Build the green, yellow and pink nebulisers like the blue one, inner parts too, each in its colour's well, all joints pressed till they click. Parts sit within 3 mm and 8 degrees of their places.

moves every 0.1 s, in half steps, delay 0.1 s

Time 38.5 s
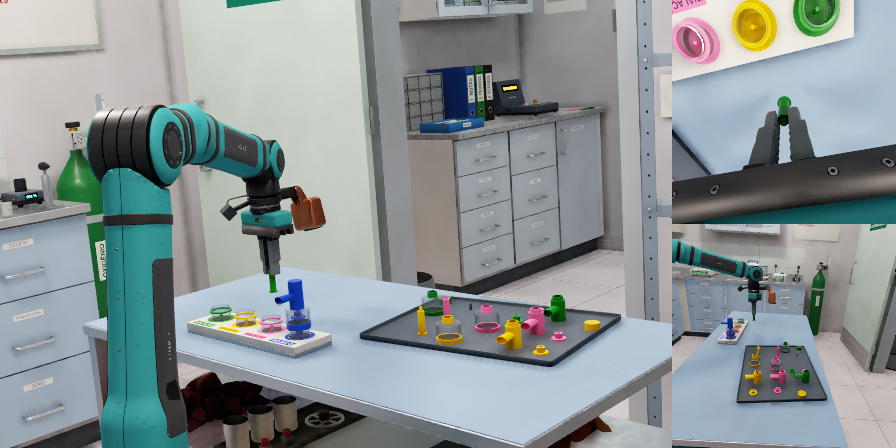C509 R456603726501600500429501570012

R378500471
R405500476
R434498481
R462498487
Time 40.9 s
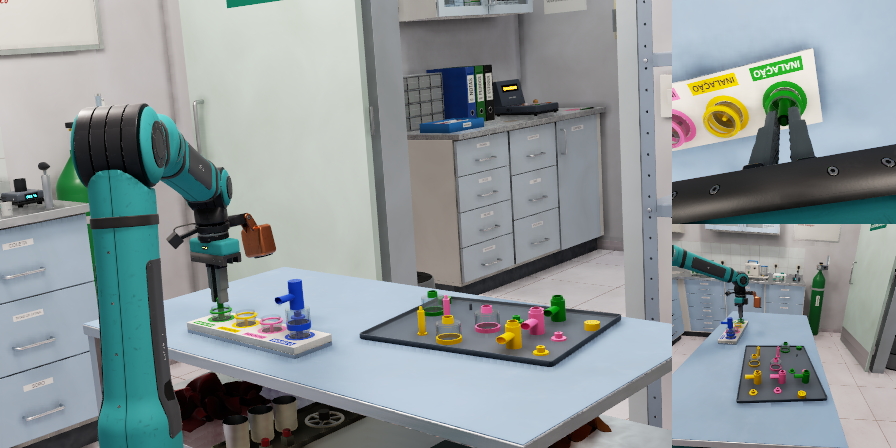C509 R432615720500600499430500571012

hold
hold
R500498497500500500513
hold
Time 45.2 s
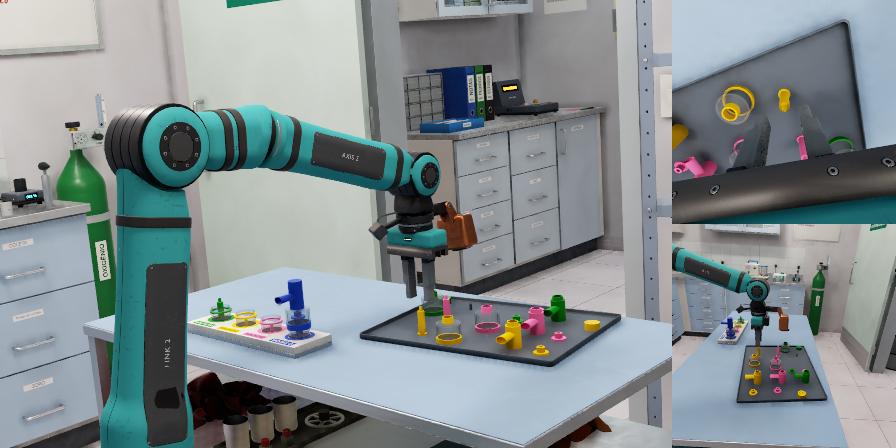C509 R532610680500600500430500571033

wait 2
R499506499
R499516499
R499528499
R499536499
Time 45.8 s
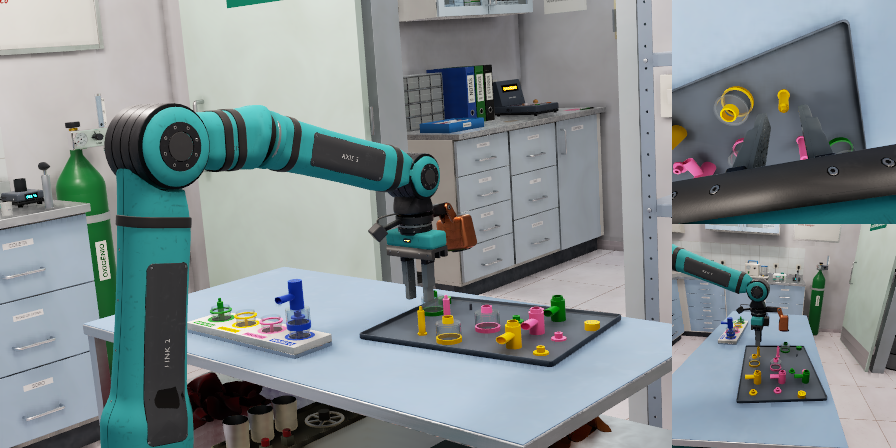C509 R531611680500600500430500571033

R499534499
R499528499
R499516499
hold
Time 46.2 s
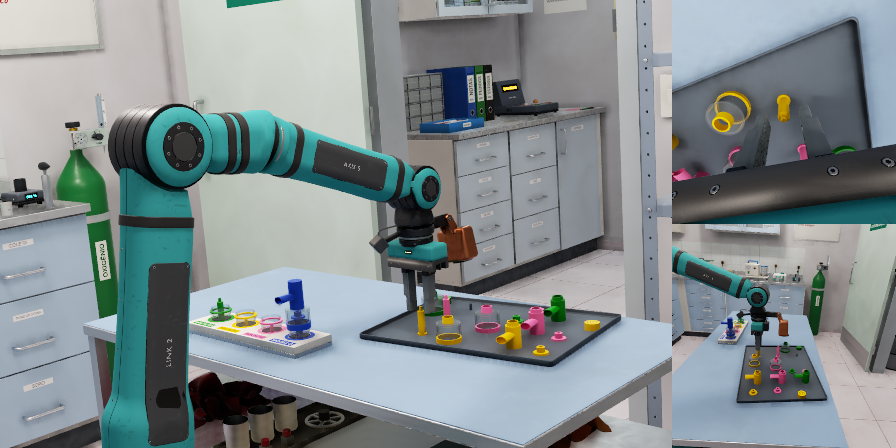C509 R531616680500600500430500571033

hold
hold
hold
R499498499500500500475
hold
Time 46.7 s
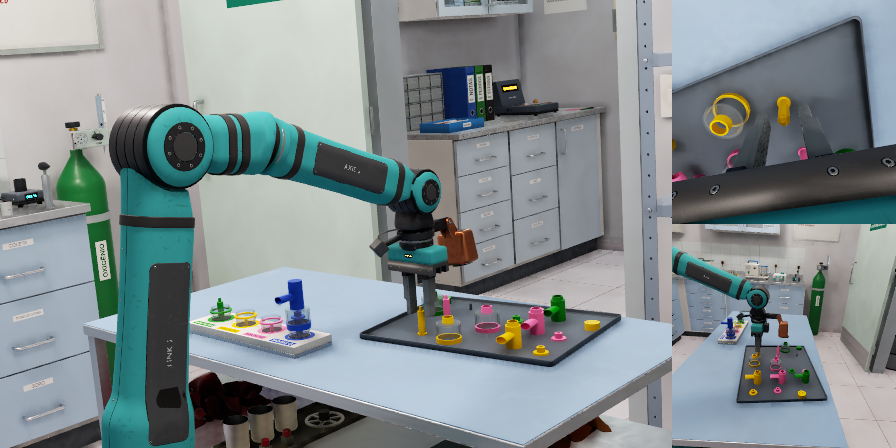C509 R531618680500600500430500571033

hold
hold
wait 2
R500486500
R497474500
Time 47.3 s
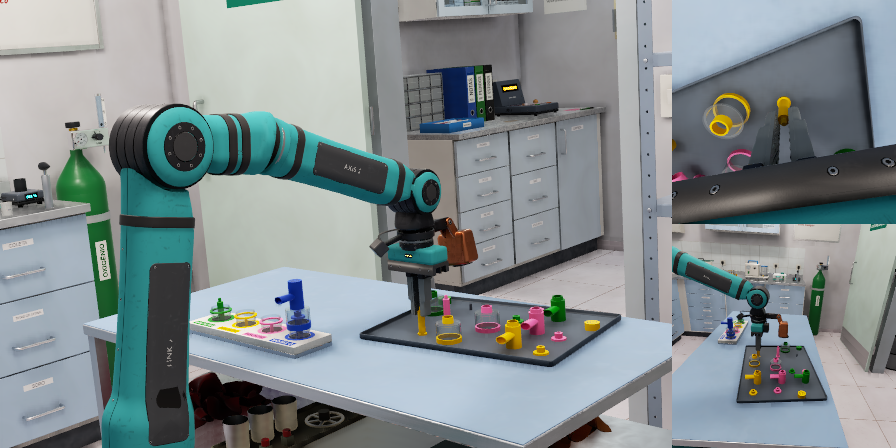C509 R531618680500600500430500571012

R493460501
R479452504
R453452513
R424458523
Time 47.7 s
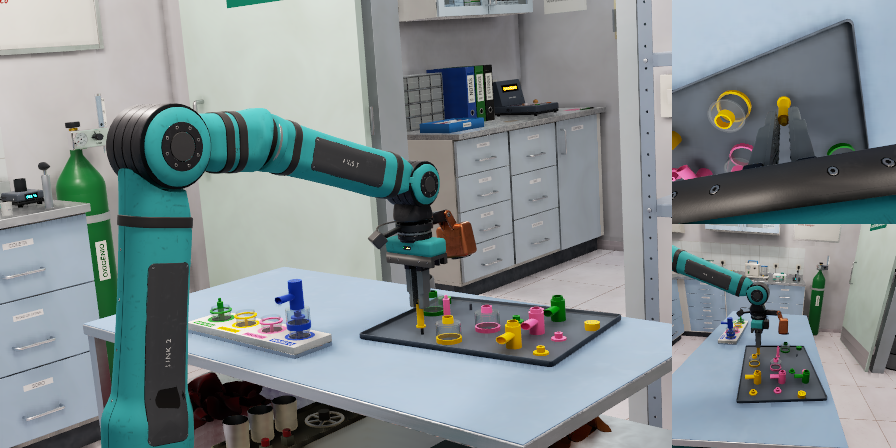C509 R531613680500600500430500571012

R397466530
R379472537
R369478539
R364480540
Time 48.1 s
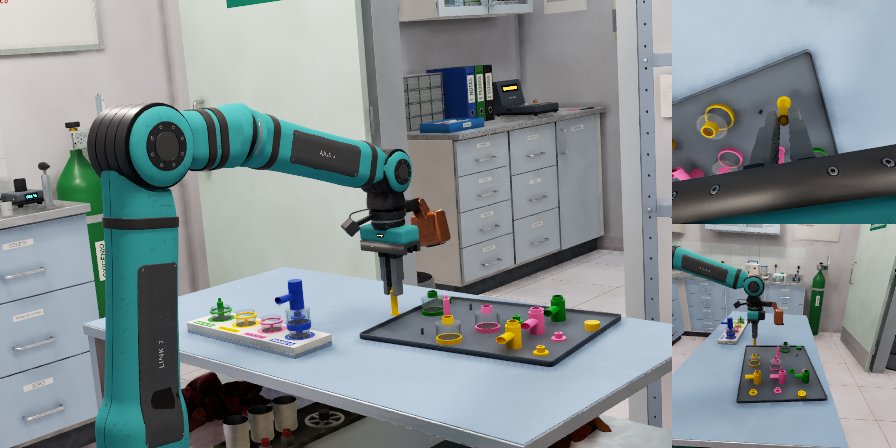C509 R517607684500600500430500571012

R363484539
R362486540
R362488540
R362488540
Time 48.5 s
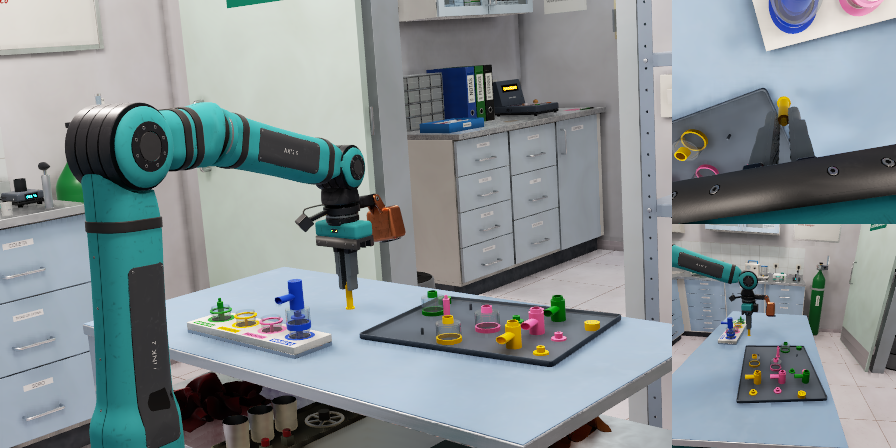C509 R496605691501600500430500571012

R362490540
R363490542
R363490542
R364492540
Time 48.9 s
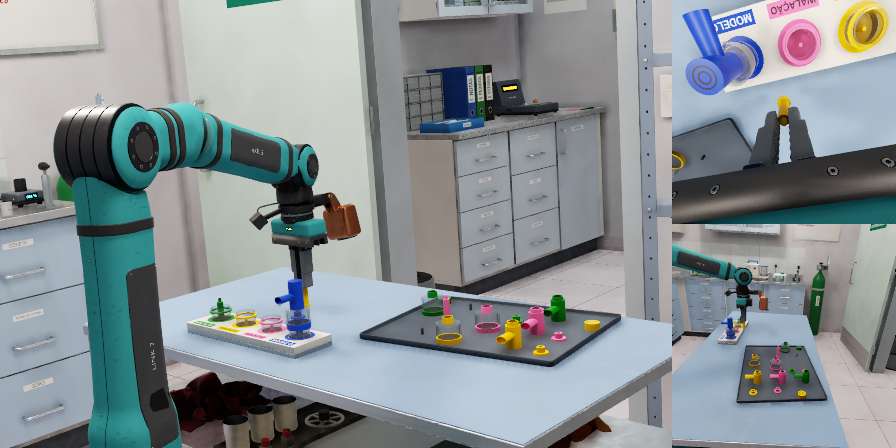C509 R474603698501600500430500571012

R373494537
R383496533
R410500526
R436504519
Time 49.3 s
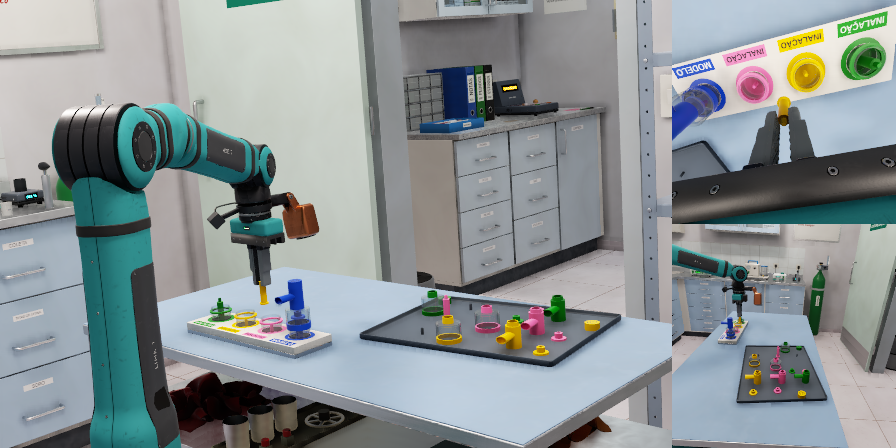C509 R454603704501600500430500571012

R465504510
R483500503
hold
hold
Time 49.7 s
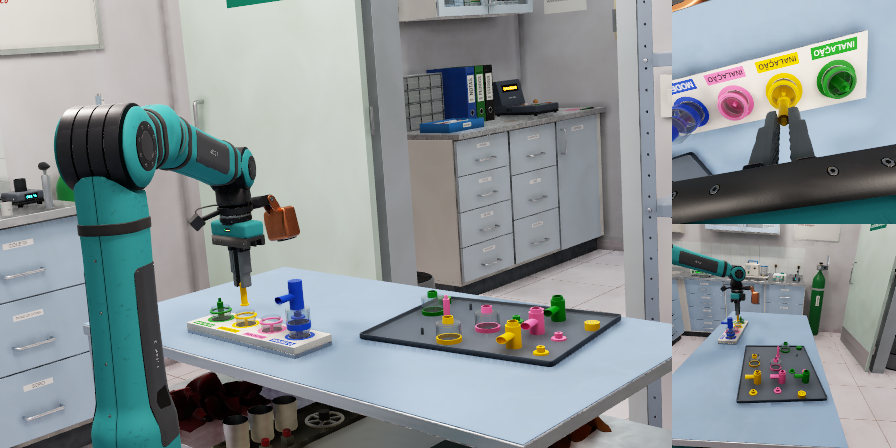C509 R446603707500600500430500571012

R500498497
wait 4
R503498497
hold
hold
hold
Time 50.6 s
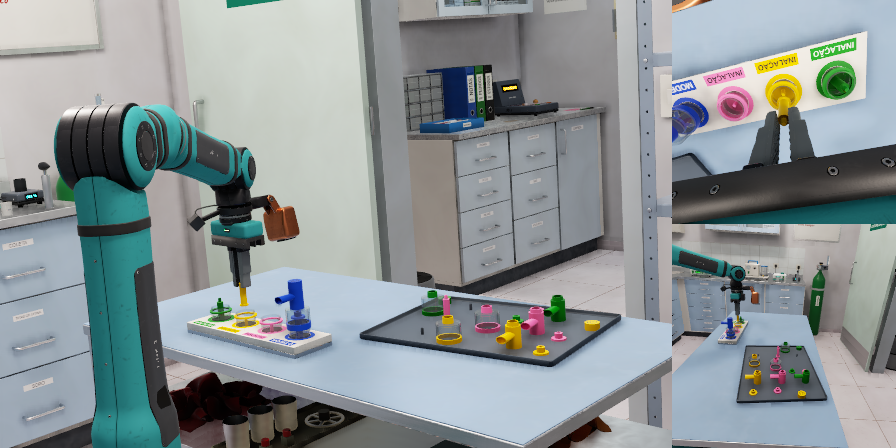C509 R446604706500600500430500571012

R500496497
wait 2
R500508497
R500520497
R500534497
R500540497
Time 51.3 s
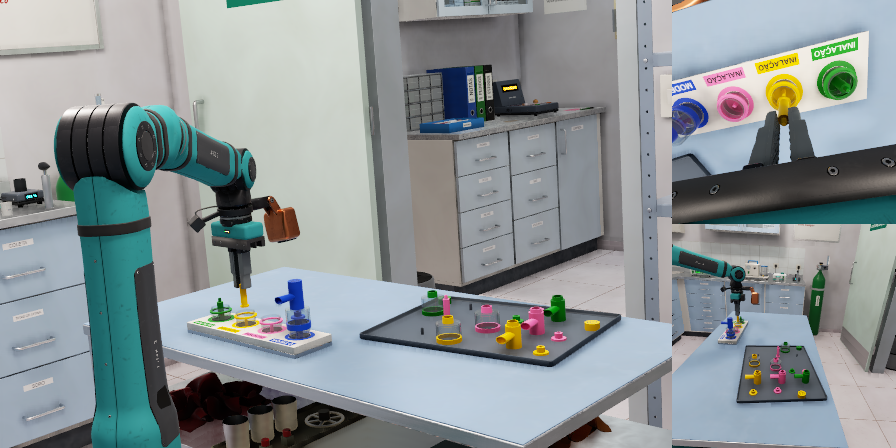C509 R446605706500600500430500571012

R500544497
R500542497
R499536499
R500530497
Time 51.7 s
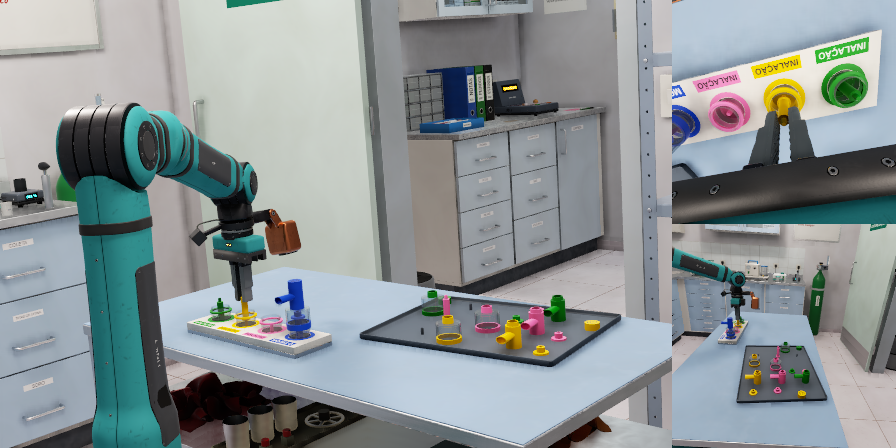C509 R446612706500600500430500571012

R500520497
R500510497
hold
hold
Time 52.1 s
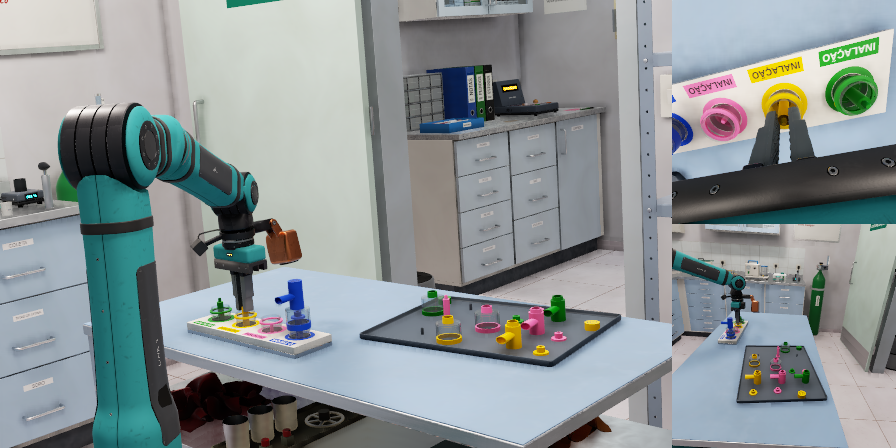C509 R446616706500600500430500571012

hold
R500500497500500500513
hold
hold
hold
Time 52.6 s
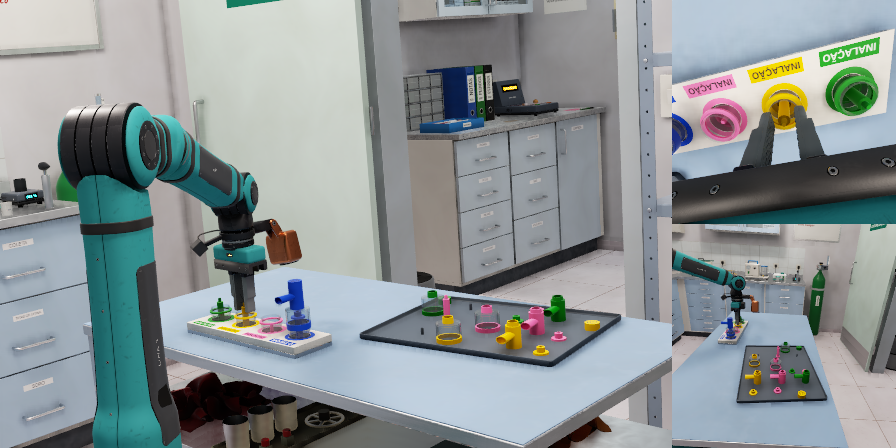C509 R446616706500600500430500571025

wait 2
R500484500
R501470499
R514452497
R534442494
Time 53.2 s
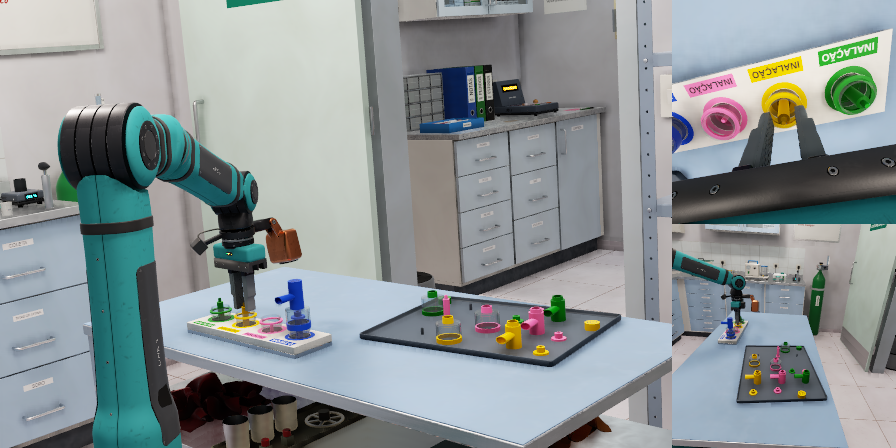C509 R446614706500600500430500571025

R571446491
R603456490500500500508
R630472485
R643484484
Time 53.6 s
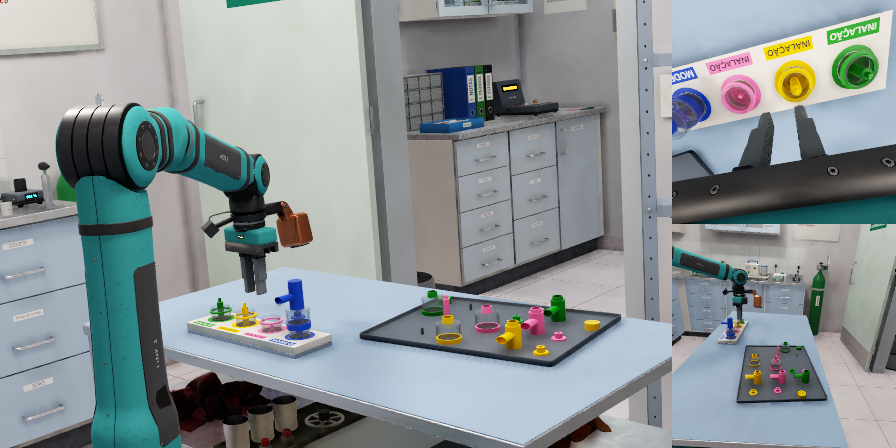C509 R454606706500600500430500571025

R648494484
R651500484
R651504484
R653508483
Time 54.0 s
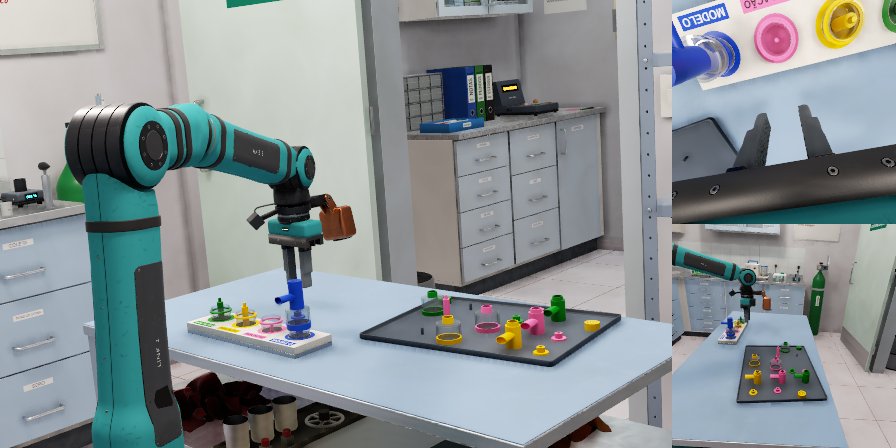C509 R477605704499600500430499571033

R653510482
R653510483
R651510484
R651510484
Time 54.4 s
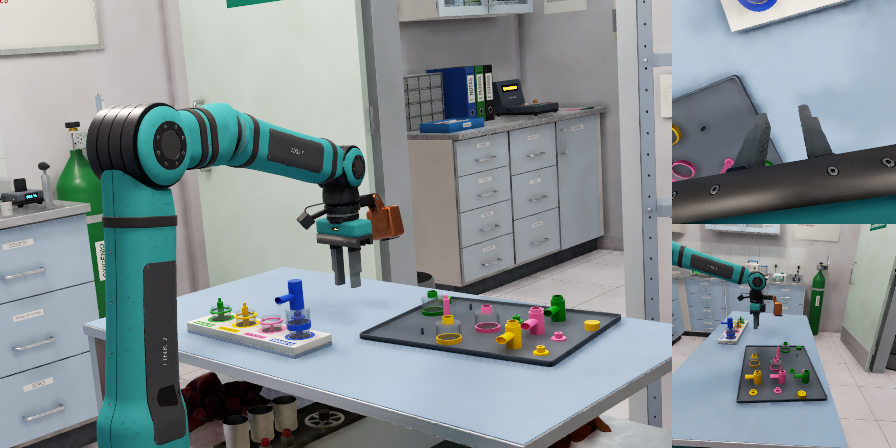C509 R501607701499600500430499571033

R653510485
R651510484
R644510485
R630508485
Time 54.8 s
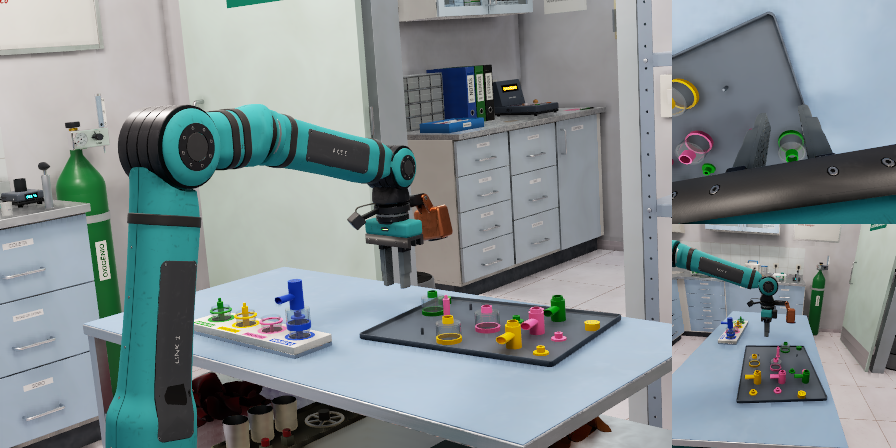C509 R525608699499600500430499571033

R602508488
R572504493
R541500496
hold
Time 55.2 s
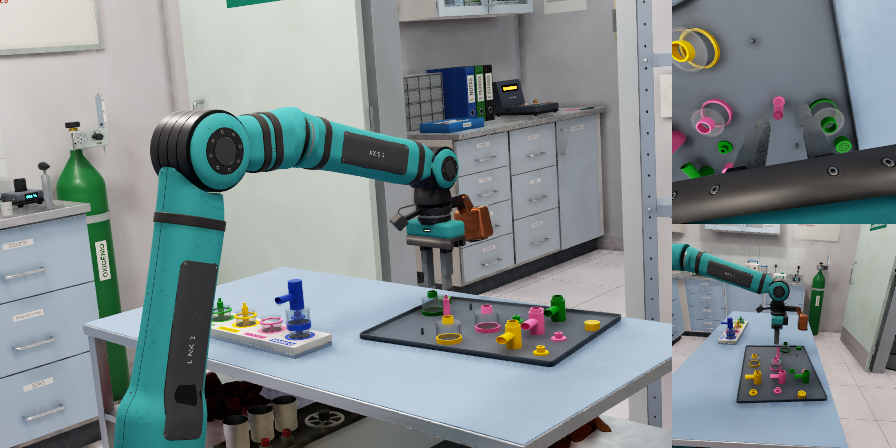C509 R543610697499600500430499571033

R507498499
R501498499
hold
hold
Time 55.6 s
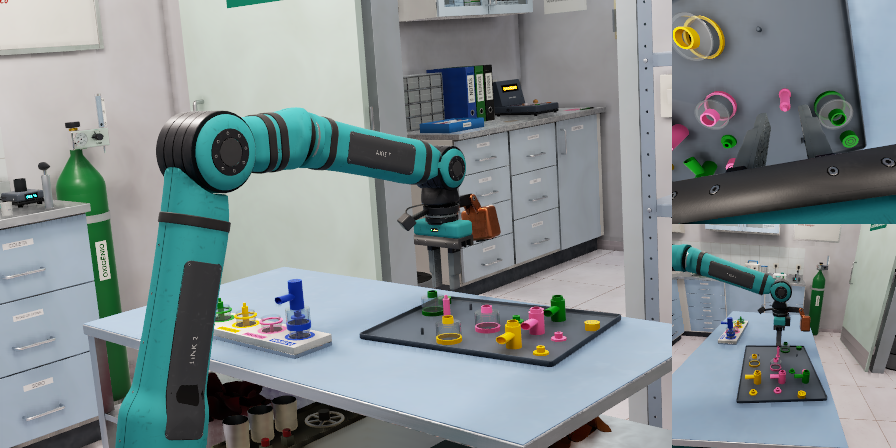C509 R546610697500600500430500571033

hold
hold
R497498500
R496498501
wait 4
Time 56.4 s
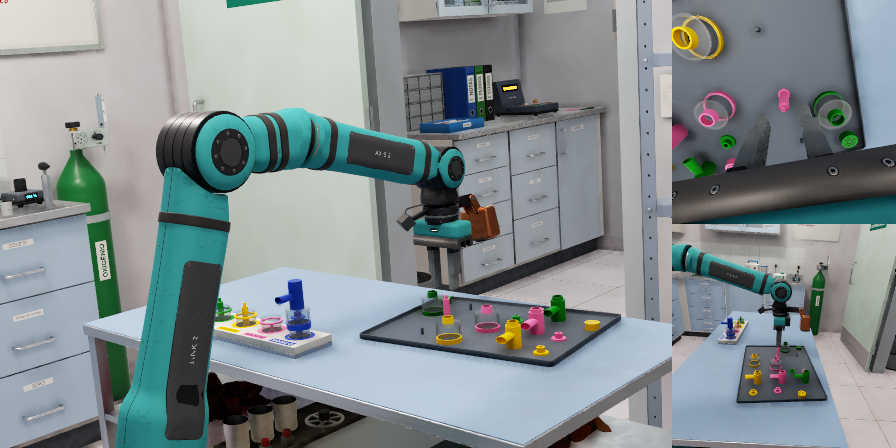C509 R545610697500600500430500571033

R499504499
R499514499
R499528499
R499536499
R497536497
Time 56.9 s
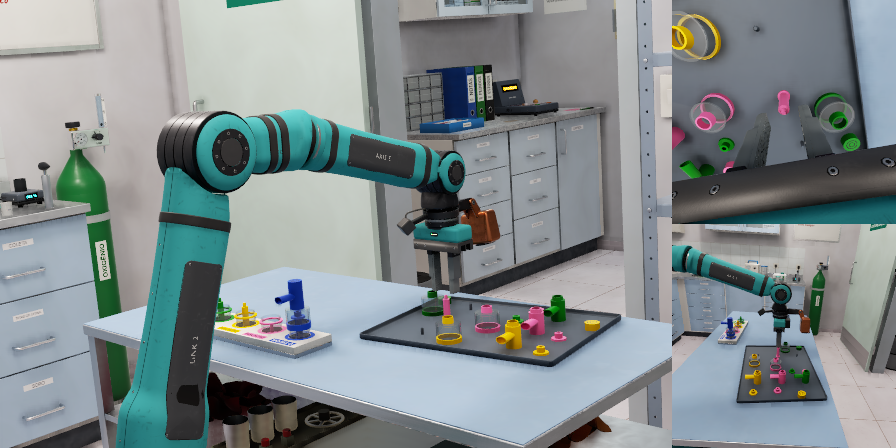C509 R545613698500600500430500571033

R499528499
hold
R499506499
hold
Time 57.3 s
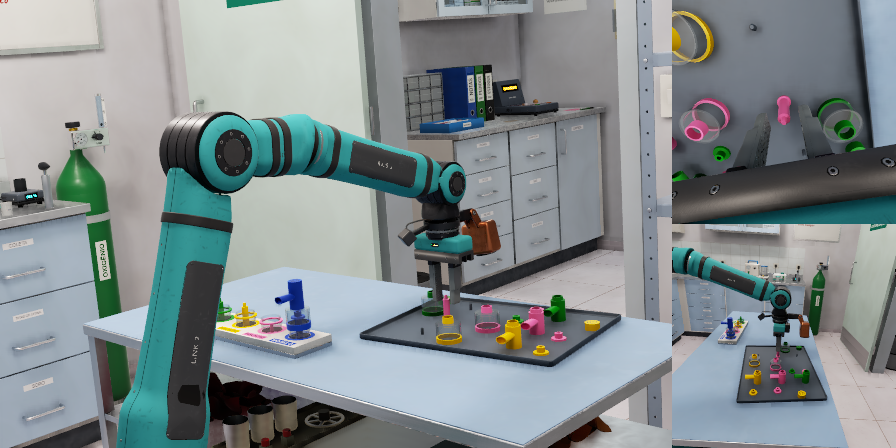C509 R545617697500600500430500571033

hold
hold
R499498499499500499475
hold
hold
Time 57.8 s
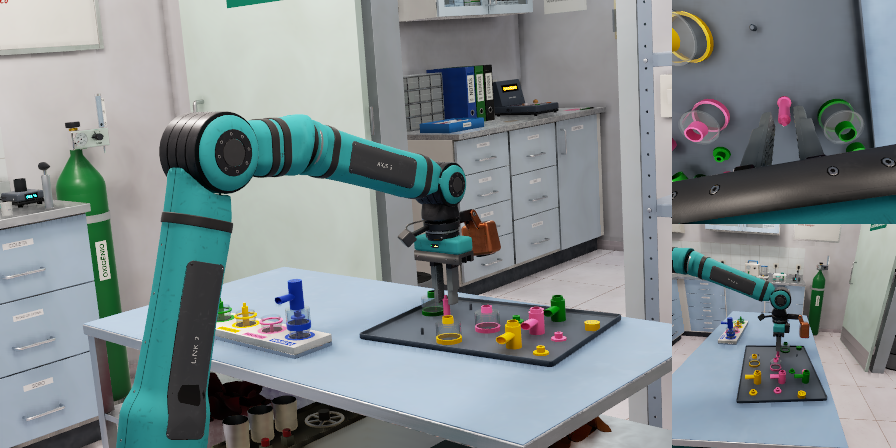C509 R545618697500600500430500571013

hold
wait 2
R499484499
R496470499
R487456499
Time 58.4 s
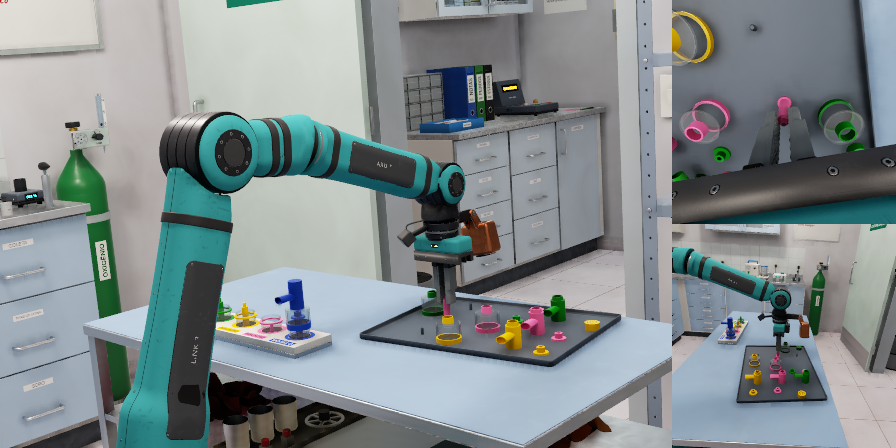C509 R545618697500600499430501571012

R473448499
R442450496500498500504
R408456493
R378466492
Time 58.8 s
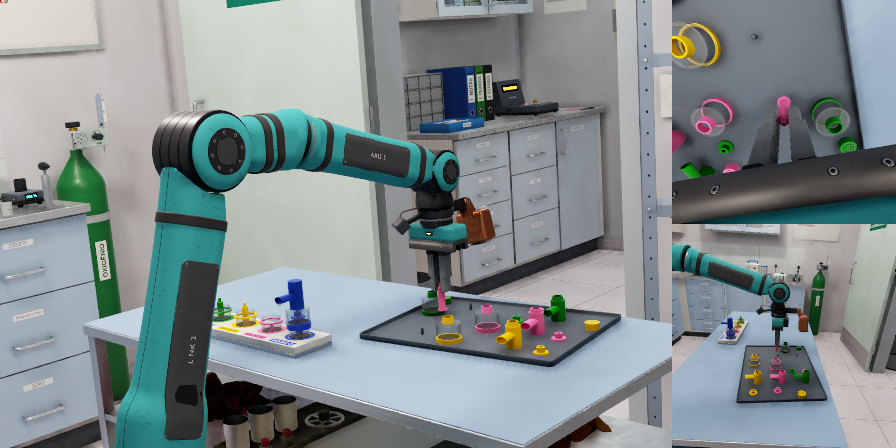C509 R542611697501600499429501571012

R360472490
R352478489
R349482489
R349484489
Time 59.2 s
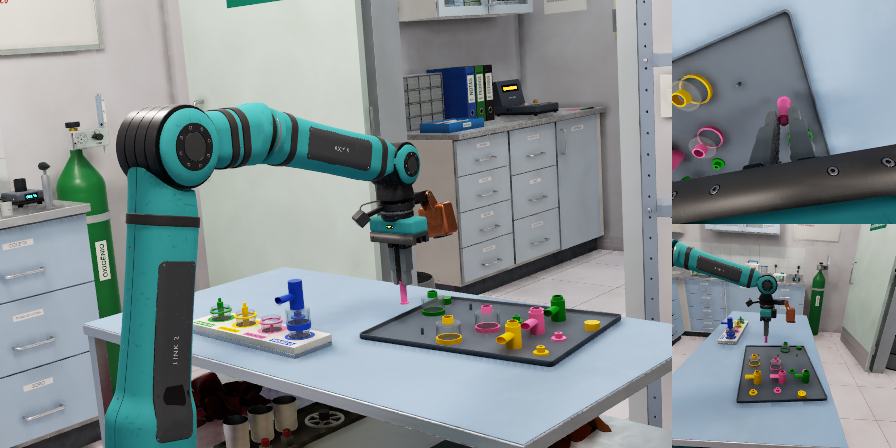C509 R522606696501600499429501570012

R349486489
R349488489
R347488488
R347490488
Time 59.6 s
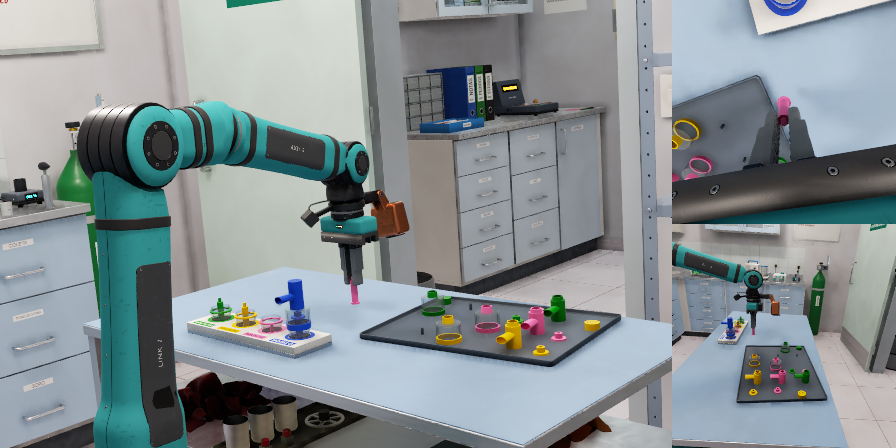C509 R498604695501600499429501570012

R350492488
R357494489
R369496490
R397500492
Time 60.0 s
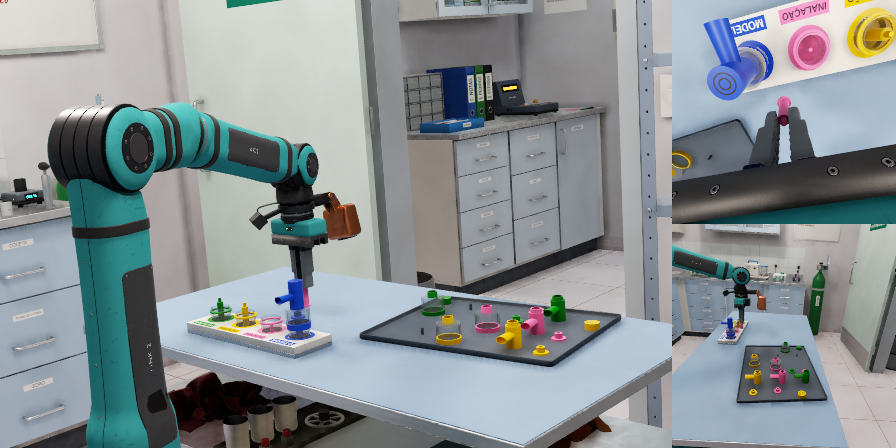C509 R474603693501600499429501570012

R426502494
R459502496
hold
hold
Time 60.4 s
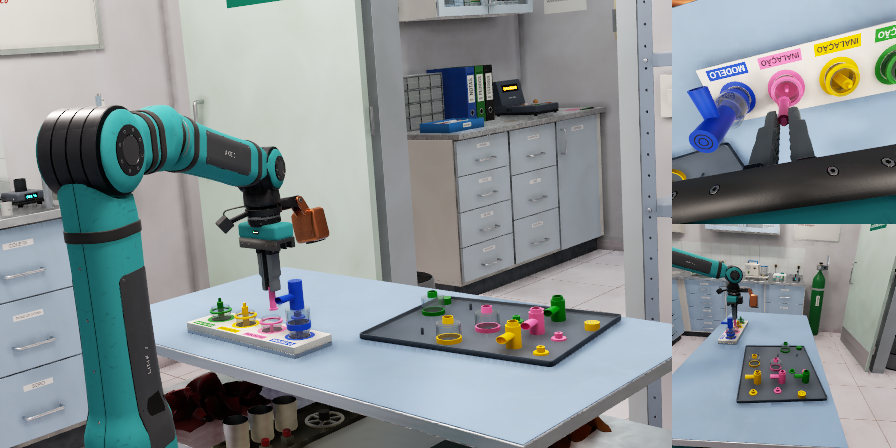C509 R461603692501600499429501570012

R497498497
hold
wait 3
R501498496
hold
